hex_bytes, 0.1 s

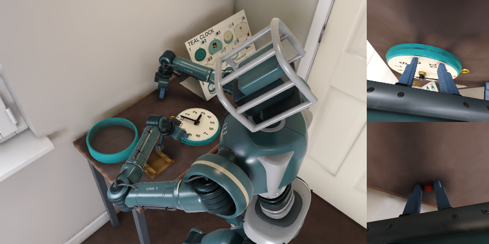R -113 1080 1186, -17 99 1, -8 0 -100, 26. L -16 1056 913, 44 78 45, -73 1 69, 40. Base. Camera 1093, -1 74 68, 100 1 0

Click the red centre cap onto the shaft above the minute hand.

800800800800800800FFF800800800800800800A1C800800800
